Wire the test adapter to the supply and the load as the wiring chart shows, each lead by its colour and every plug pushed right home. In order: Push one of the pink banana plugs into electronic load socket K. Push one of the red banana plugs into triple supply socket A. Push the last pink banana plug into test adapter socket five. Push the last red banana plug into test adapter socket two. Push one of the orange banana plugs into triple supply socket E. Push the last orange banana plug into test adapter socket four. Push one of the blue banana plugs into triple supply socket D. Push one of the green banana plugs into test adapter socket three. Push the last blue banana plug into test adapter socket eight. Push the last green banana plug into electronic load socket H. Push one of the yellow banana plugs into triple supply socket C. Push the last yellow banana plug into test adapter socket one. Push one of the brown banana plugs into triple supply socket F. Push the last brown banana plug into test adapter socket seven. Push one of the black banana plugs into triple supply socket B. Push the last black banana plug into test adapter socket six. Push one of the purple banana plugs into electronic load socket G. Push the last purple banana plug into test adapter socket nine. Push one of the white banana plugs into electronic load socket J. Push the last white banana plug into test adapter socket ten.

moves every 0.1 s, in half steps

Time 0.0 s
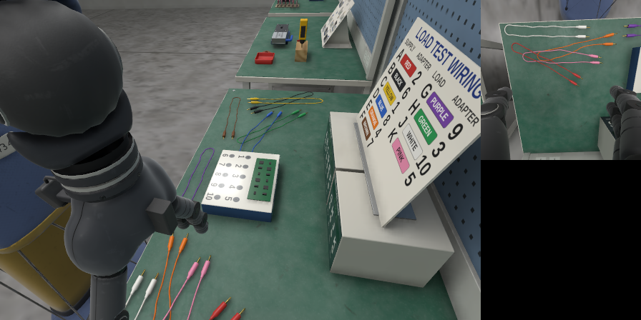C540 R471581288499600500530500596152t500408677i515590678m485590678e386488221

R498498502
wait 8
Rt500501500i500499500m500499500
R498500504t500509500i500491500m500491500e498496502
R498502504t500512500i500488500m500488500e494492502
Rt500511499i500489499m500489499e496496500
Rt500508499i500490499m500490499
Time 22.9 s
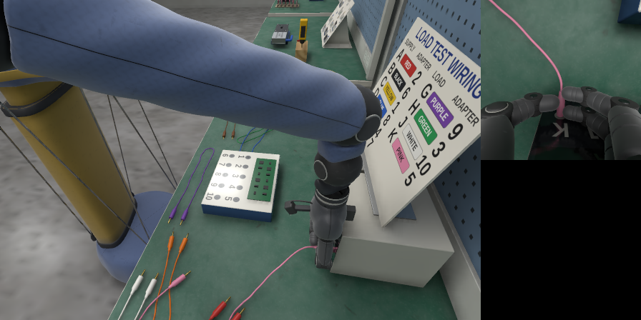C540 R538643334502600500520500598003t500486659i515510660m485514660e444504308

R518494499
Rt500512492i500490494
R498498501500500500500
R499496503
R499496503
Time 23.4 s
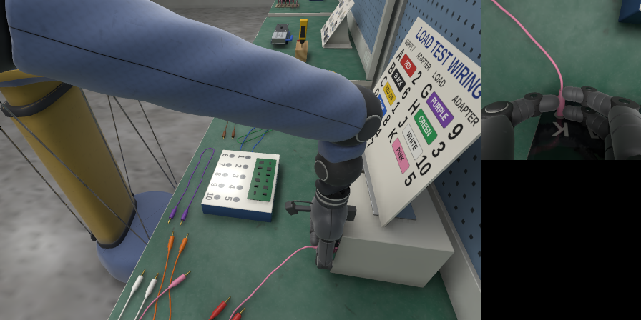C540 R539643334502600500520500598003t500487659i515511660m485514660e445504308

hold
hold
hold
R498496501
hold
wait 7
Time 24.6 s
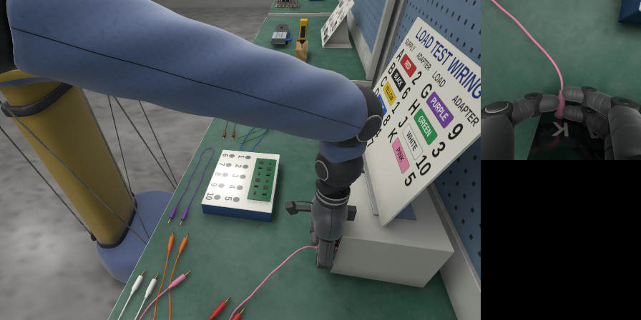C540 R539643334502600500520500598003t500487659i515511660m485514660e444504308

Rt500506497i500494497m500495498
Rt500499500i500499500m500499500
Rt500498500i500501500m500501500
Rt500497500i500503500m500503500
Rt500496500i500505500m500505500
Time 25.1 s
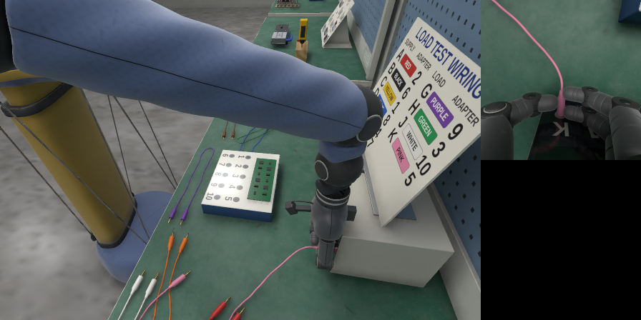C540 R538643334502600500520500598007t500484659i515512660m485515660e444504308

Rt500495500i500508500m500506500
Ri500506500m500506500
Ri500503500m500505500
hold
hold
hold
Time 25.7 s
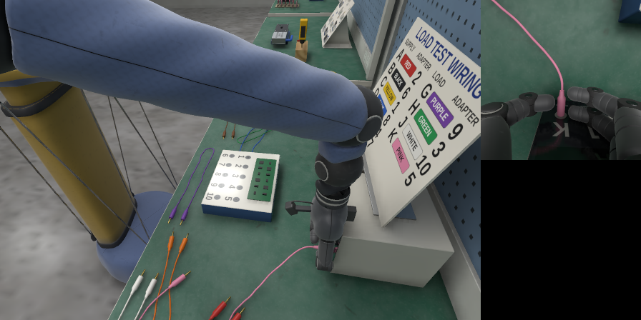C540 R538643334502600500520500598018t500480659i515519660m485522660e444504308

hold
R498470504t500498500i500502500m500502501
R498442504
R490414506
R476398507500500500500
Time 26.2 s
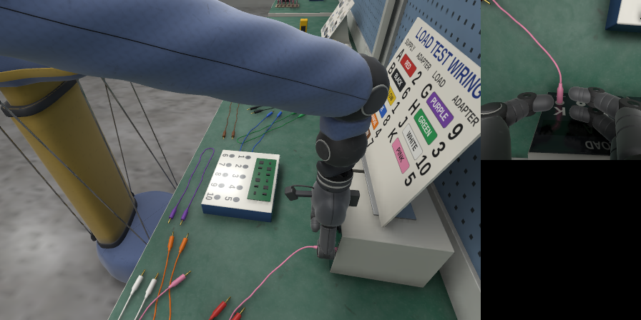C540 R537629334503600500520500598022t500478658i515520661m485524661e441499305

R464384502499494498500m500498499
R459384496500486500500m500497499e455448471
R457404486501474502500
R455436475499462503500m500498500
R441476458500454504500
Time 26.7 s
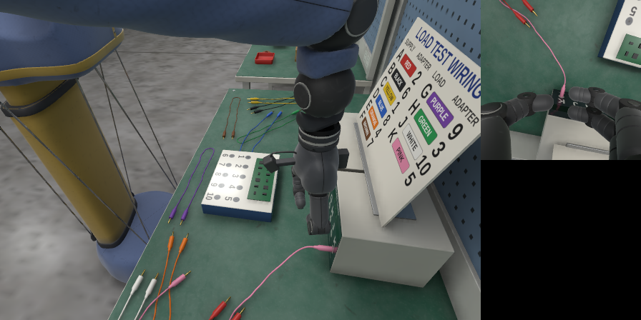C540 R526606331504600500496500600021t500478659i515520661m485521660e427488296

R425506444500448504500
R412524433499442503500
R408530431498438504500
R409530432498440504500
R419526441498446501500
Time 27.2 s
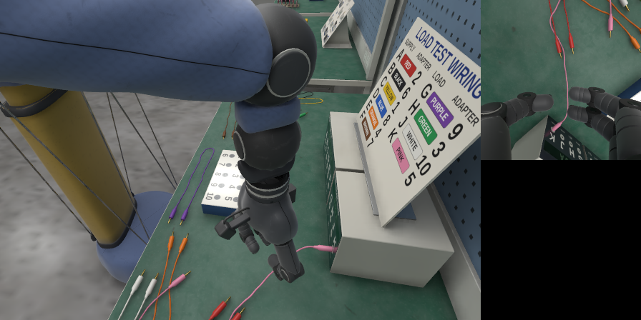C540 R503613312501600501445500583020t500478659i515520661m485521660e406490287

R439520455498458501500
R457512470498472501500
R479504487498486501500
hold
R499496503
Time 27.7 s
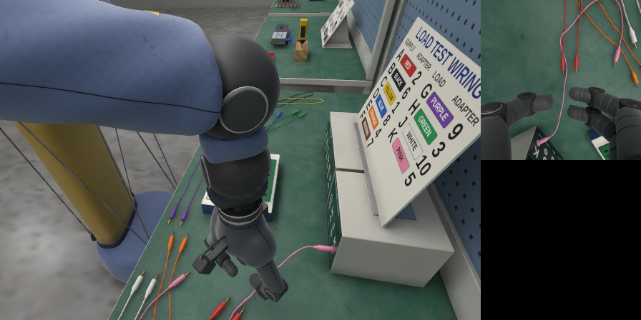C540 R496616306500600500430500572020t500478659i515520661m485521660e397491285

hold
hold
hold
R491516496503498501500
R484540489504496500500
R474566480505494501500e500512500
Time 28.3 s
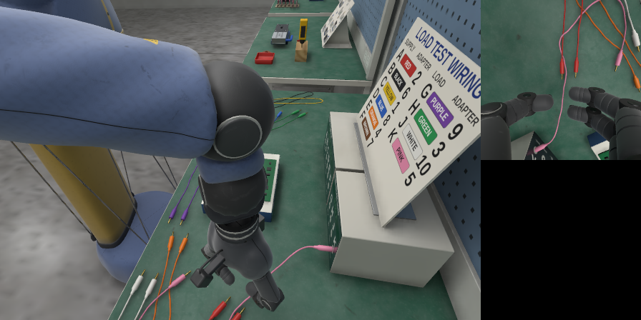C540 R493623304500600502429498571020t500478659i515520661m485521660e396492284

R470582476507494500500e503514501
R468592473509492499500
R466594474507492500500
R476584482504494500500
R489566493
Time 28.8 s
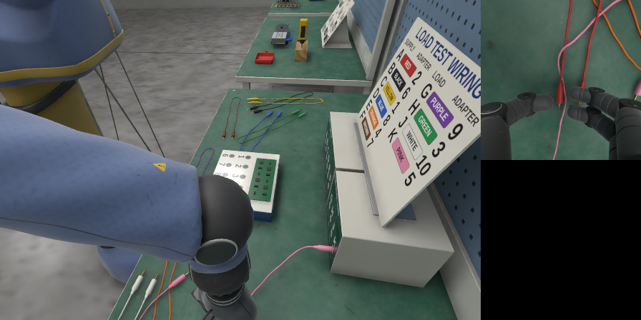C540 R487647298497600509425492566020t500478659i515520661m485521660e399498285

R495544499
R497526502
R497510502
hold
hold
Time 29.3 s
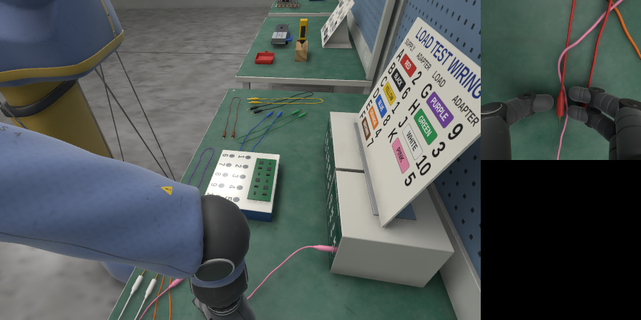C540 R486653298498600508425493566020t500478659i515520661m485521660e400500286

hold
hold
Rt500505500i500494499m500495500
hold
Ri500495500m500495500
Rt500503500i500495500m500495500
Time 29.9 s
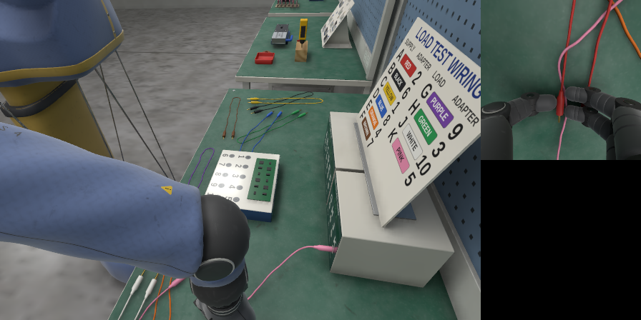C540 R486653298498600508425493566010t500483659i515515660m485516660e400500286

Rt500503500i500495500m500495500
Rt500503500i500495500m500495500
Rt500504500i500495500m500495500
Rt500499500i500495500m500499500
Rt500502499i500498499m500497499
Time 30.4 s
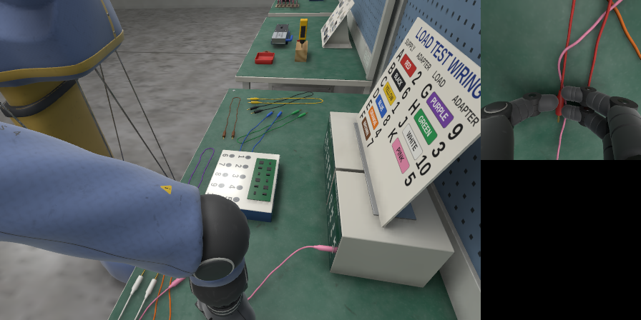C540 R486653298498600508425493566004t500484659i515509661m485512661e400500286

Rt500508495i500494496m500493496
Rt500512493i500491494m500490494
Rt500513492i500490494m500489494
hold
hold
R503472510t500513492
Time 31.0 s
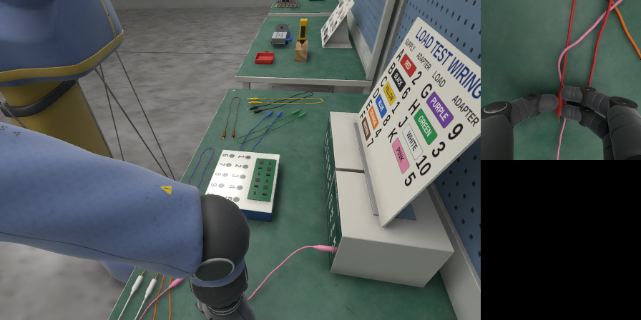C540 R486653298498600508425493566003t500485659i515509661m485512661e400500286

R513444518e504482500
R529420534500506500500
R547408549500512500500
R563408565500518500500
R577414576498522501500
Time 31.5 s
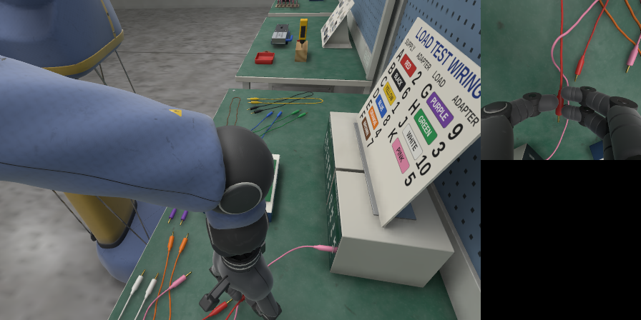C540 R497633308500600508431494572003t500485659i515509661m485512661e402495286

R580420585498524501500
R576424590498526501500e572480525
R569432599500526500500e573478529
R565442610500526500500e578484533
R555458618498526501500e581492536
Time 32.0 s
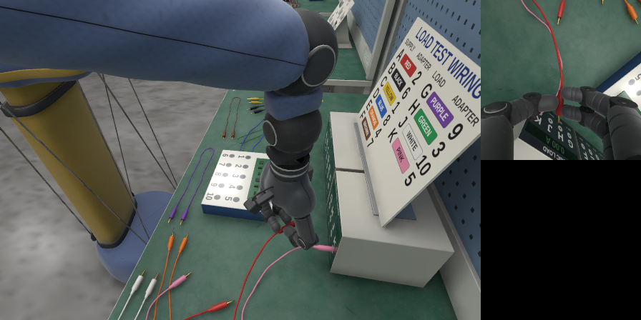C540 R517615333502600507450495587003t500485659i515509661m485512661e420489293

R549474627498526501500e583498539
R540486632498526501500e583502542
R530494635500524500500e578504547
R526500635499524498500e579506551
R524502636499524498500
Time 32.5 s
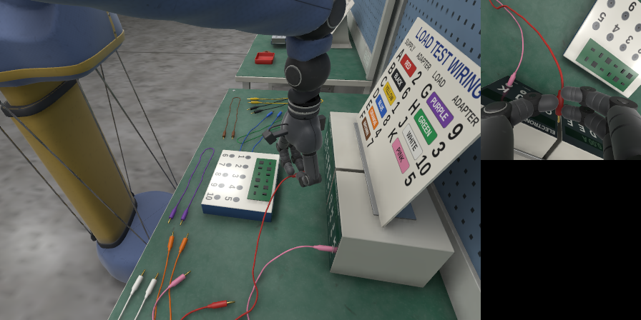C540 R528612368503600504472497596003t500485659i515509661m485512661e443489306

R524504636500524500500
R525506638500524500500e586516572
R526506635500524500500e588516578
R526502635500524500500e583516583
R523502635500524500500e579518588
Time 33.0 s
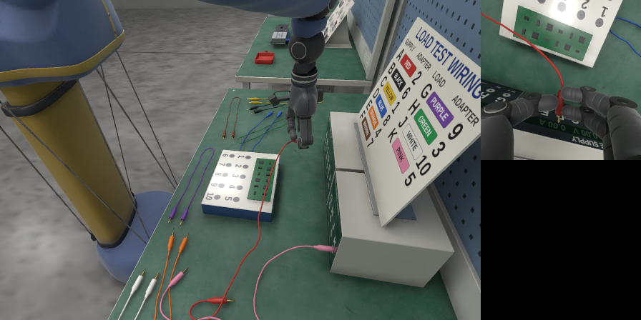C540 R536614405504600502495498600003t500485659i515509661m485512661e466493327

R523502635497524499500e577520596
R522510633497524499500e574522603
R522520629500522500500e568530604
R518544598500516500500e550538585
R510572564500510500500
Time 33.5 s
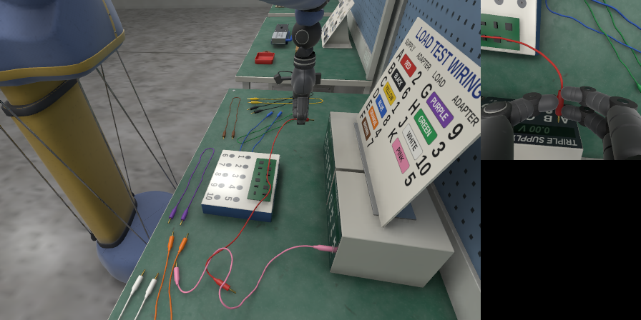C540 R542620438503600500516500599003t500485659i515509661m485512661e485499353

R504584530501506497500
R500584512
R496574500
R497554499
R498528501e501518509
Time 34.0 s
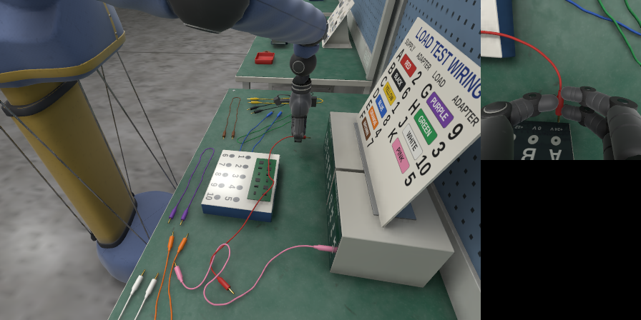C540 R543641442503600500519500598003t500485659i515509661m485512661e486512360

hold
R498496501
hold
hold
hold
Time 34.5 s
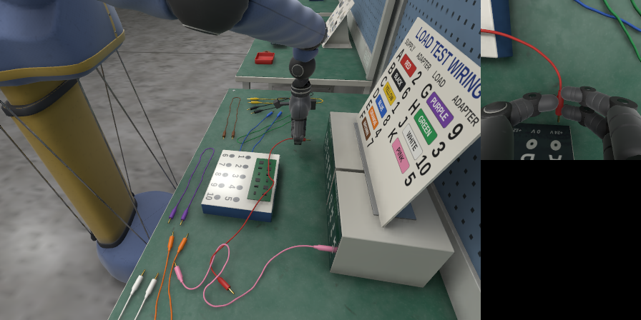C540 R543642442504600500518499598003t500485659i515509661m485512661e486512360

hold
R497496499
hold
hold
hold
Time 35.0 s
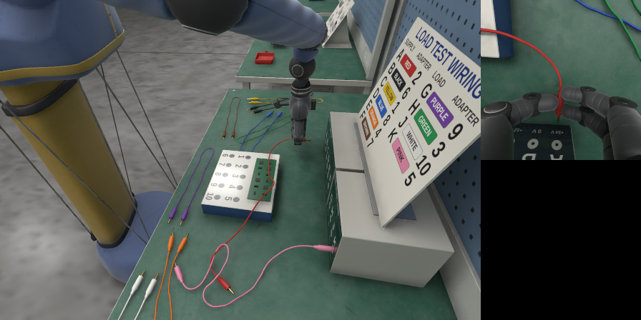C540 R543642442504600500518499598003t500485659i515509661m485512661e486512359

R522494499498502501500
R546492496497502499500
R554494494499502498500
R545496494499502498500
R532498495499502498500
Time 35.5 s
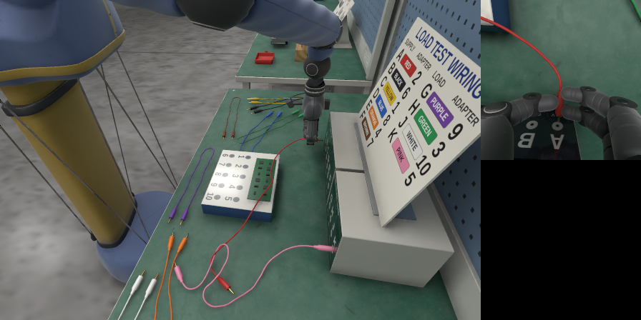C540 R554642440504600499520500598003t500485659i515509661m485512661e488512364

R519498496
R508498498
hold
hold
hold
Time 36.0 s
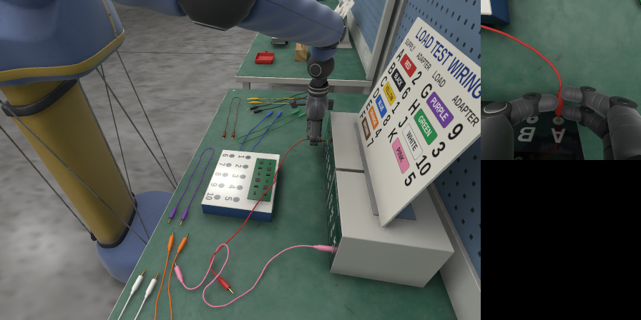C540 R556642439504600499521500598003t500485659i515509661m485512661e489512365

hold
hold
R503498501
R507498500
R510496501
R512496500e508496514
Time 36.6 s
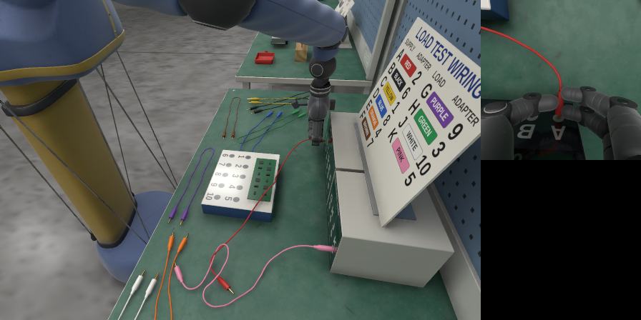C540 R558642439504600499521500598003t500485659i515509661m485512661e489512366

R512498500
R512496500
R513496499
R516496500
R516496500
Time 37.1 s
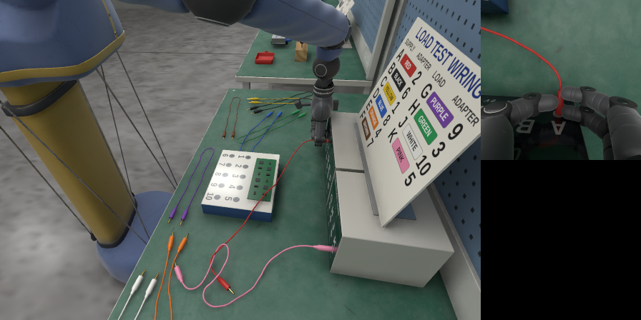C540 R560642439504600499520500598003t500485659i515509661m485512661e490511367

R516496500
R516494500
R499496503
hold
hold
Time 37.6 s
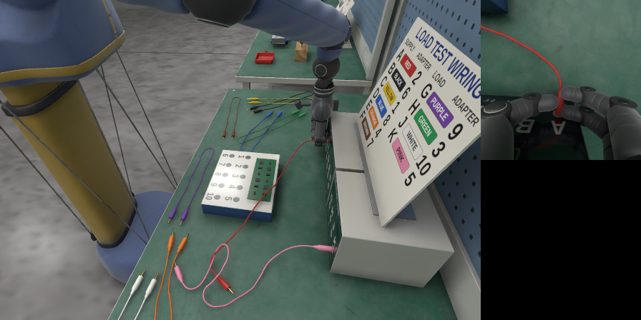C540 R560642439504600499520500598003t500485659i515509661m485512661e490512367

hold
hold
hold
R497496502
hold
hold
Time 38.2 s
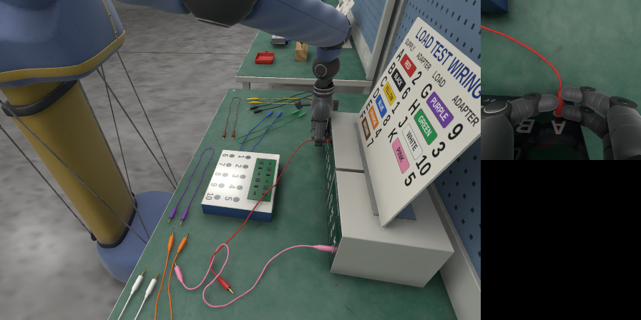C540 R560642439505600499520500598003t500485659i515509661m485512661e490511367

hold
Rt500509495i500493496m500492496
Rt500502499i500498499m500498499
Rt500499500i500501500m500501500
Rt500497500i500503500m500503500
Rt500496500i500504500m500504500
Rt500494500i500508500m500506500
Rt500497500i500508500
Rt500499499i500505499
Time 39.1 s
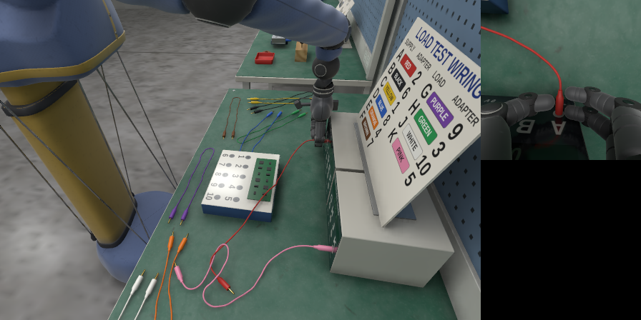C540 R560642439504600499520500598015t500479659i515516661m485517661e490511367

Rm500501499
hold
Rt500501500
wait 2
R499472503t500498500i500502500m500502500
R499444503
R490416503m500502500
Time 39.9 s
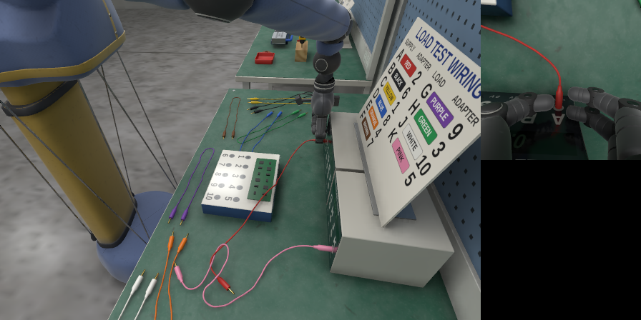C540 R560637439505600499520500598018t500479659i515520660m485519660e490508366

R477400504501498502500e497448479
R467390496e491440468
R460390484499502503500e484442461
R455408455499506503500e473456442
R450432423500510504500e459460422
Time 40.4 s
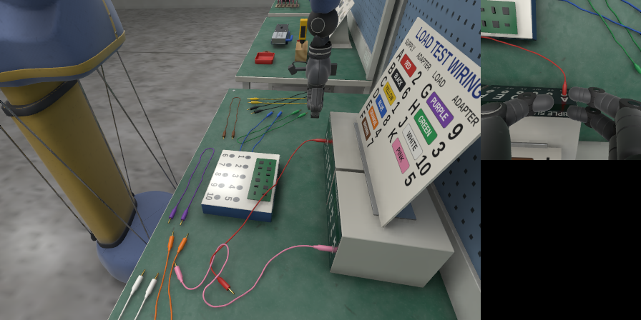C540 R552610434505600499522500598020t500478659i515520660m485520660e485493353

R445464398500514504500e449440416
R443486387499514503500e444430419
R439498383499514503500e435466413
R440496385502514503500e425492407
R441498384502514503500e423504413
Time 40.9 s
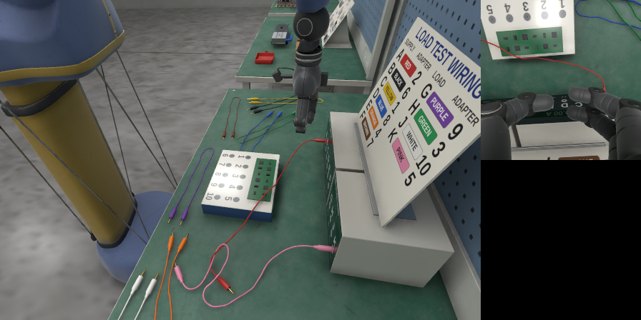C540 R537605405503600499534499594020t500478659i515520660m485520660e467481329

R439500383499514503500e417506414
R442494385498514501500e417502421
R438500386499514503500e411508423
R441496386499514503500
R441498384499514503500
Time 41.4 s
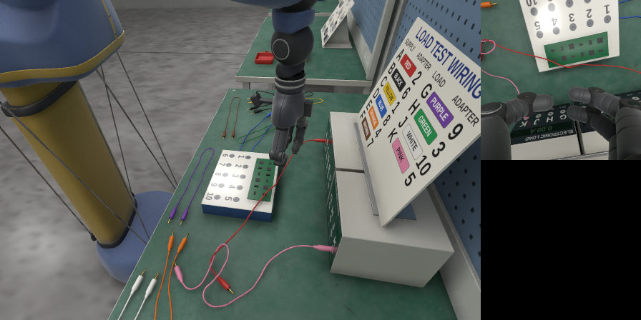C540 R520606372502600499546500589020t500478659i515520660m485520660e443482306

R442498385498514501500
R441498386500514500500e402508444
R441502386501514502500e403508450
R442508388499514503500e406514455
R442518388498514501500e412522464
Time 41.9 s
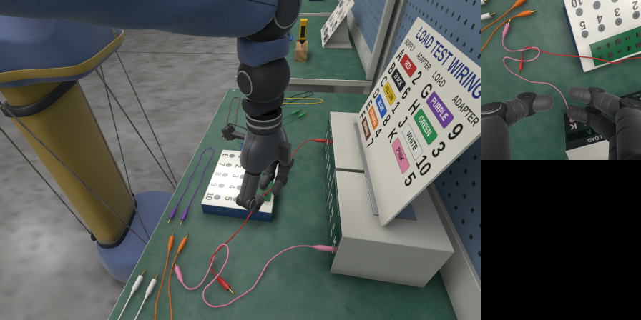C540 R505607341501600500557499582020t500478659i515520660m485520660e415485291

R443524390498514501500e414522467
R447532397498514501500e424520473
R452534410500512500500
R463526433500508500500
R475516454498506501500
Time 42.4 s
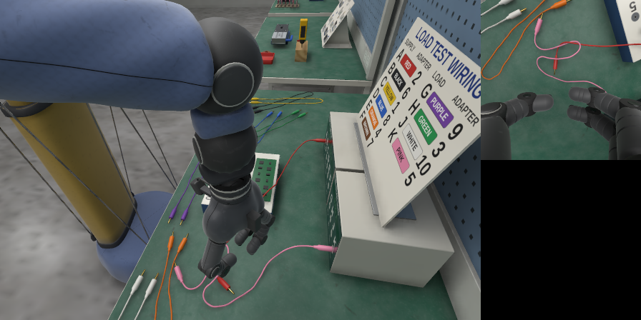C540 R492615314500600501566499575020t500478659i515520660m485520660e395490284

R488506479
R495500496
hold
hold
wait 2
R499496503
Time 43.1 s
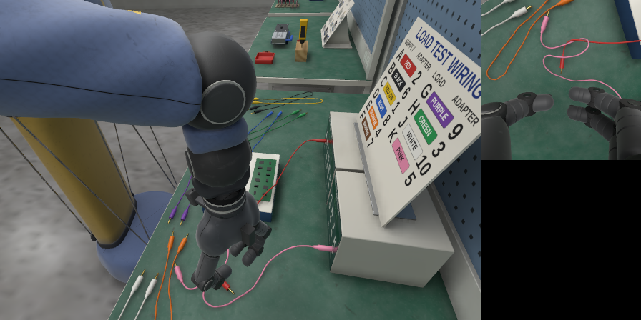C540 R490617311500600500567500574020t500478659i515520660m485520660e393491284

hold
hold
hold
R491496508500484500500
R480496514500464500500
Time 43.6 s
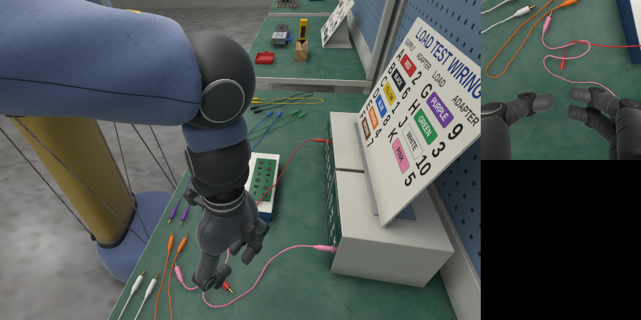C540 R489617312500600500561500580020t500478659i515520660m485520660e393491284

R467496519500444500500
R460496523500428500500
R455496526500418500500
R454496529500414500500
R454498529500412500500
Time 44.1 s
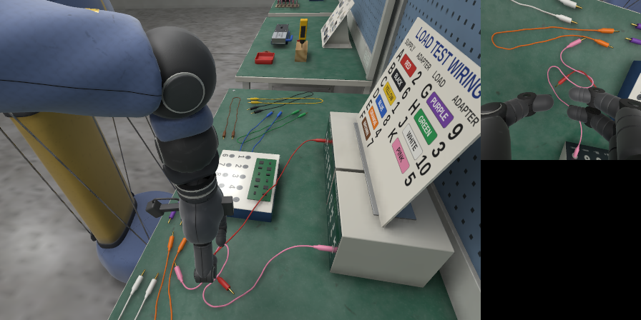C540 R478616318500600500493500600020t500478659i515520660m485520660e385492282

R453498527500412500500
R453498527500412500500
R453498527500414500500
R454498529501412502500
R453498527501412502500
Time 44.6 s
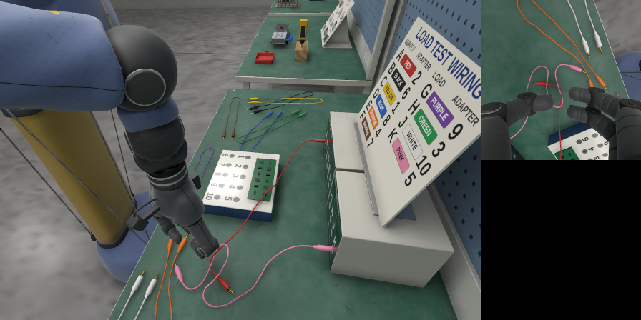C540 R466617325500600500421500561020t500478659i515520660m485520660e377494281

R453496527500412500500
R453496527500414500500
R453498527500414500500
R456498528500414500500
R458496527500418500500
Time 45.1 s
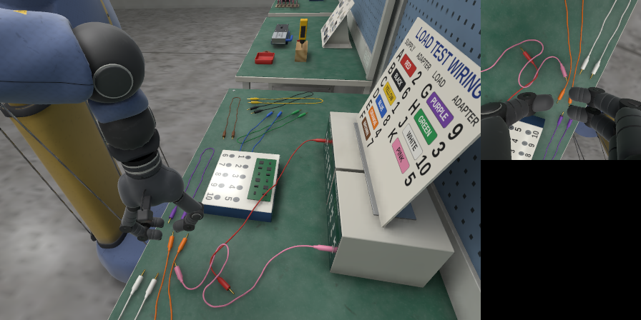C540 R454616332500600500401500484020t500478659i515520660m485520660e369495280

R460498523500426500500
R469498518500444500500
R479496512500462500500
R489496509501480502500
R496498505
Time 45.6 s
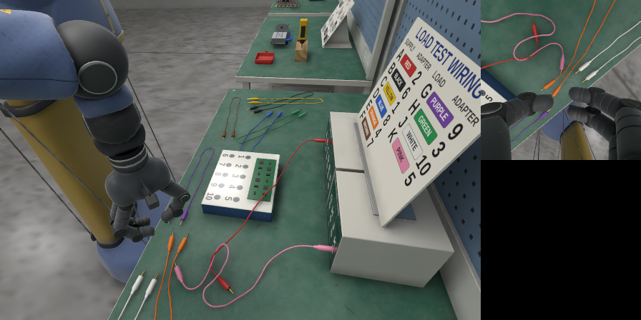C540 R449616336500600500415500447020t500478659i515520660m485520660e364495280

hold
hold
R501516495498502501500
R507540484499502503500
R515564475500504504500
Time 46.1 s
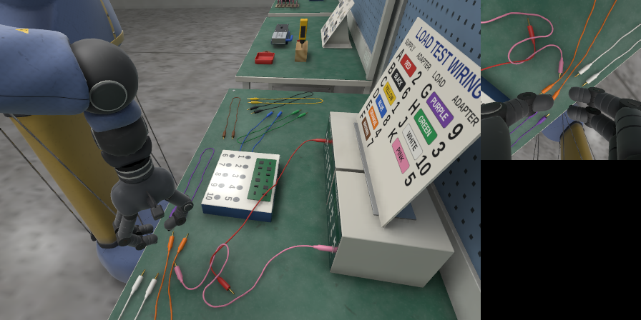C540 R450623333498600500414498448020t500478659i515520660m485520660e367495280

R520582467501504506500
R521594465500504507500
R519596466500504507500
R512582477
R506564490500502500500
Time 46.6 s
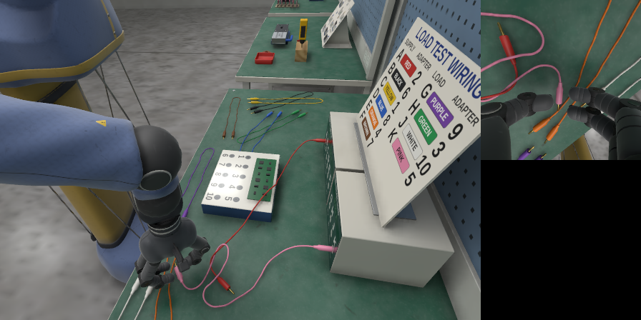C540 R455648324491600501413492451020t500478659i515520660m485520660e383500282

R499542498e524510505
R497526502e515502503
R499510503
hold
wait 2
Rt500506500i500495500m500495500
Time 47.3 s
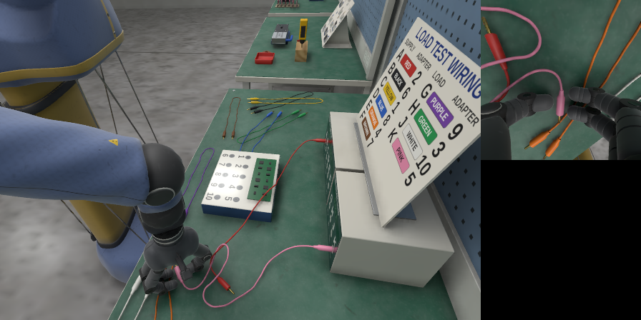C540 R455653324491600501413493452020t500478659i515520660m485520660e387501283

hold
Rt500505500i500495500m500495500
Rt500503500i500495500m500495500
Rt500503500i500495500m500495500
Rt500503500i500495500m500495500
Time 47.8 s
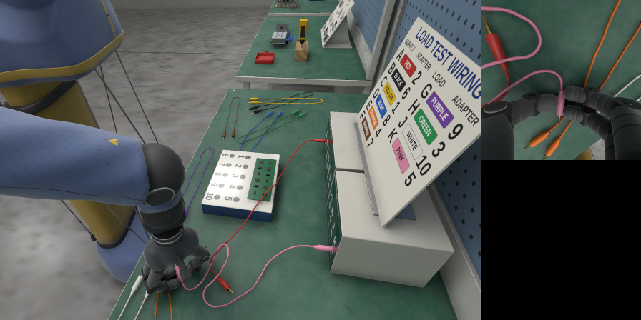C540 R455653324491600501413493452006t500485659i515513660m485514660e387501283

Rt500498500i500495500m500501500
Rt500500499i500498500m500499499
Rt500504497i500499498m500497498
Ri500500499
Ri500499499
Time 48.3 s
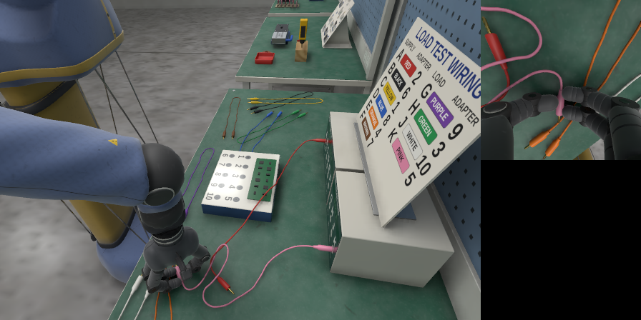C540 R455653324491600501413493452004t500485658i515511660m485513660e387501283

Rt500502499
Rt500503499i500498499m500497499
hold
hold
R495470507500502500500
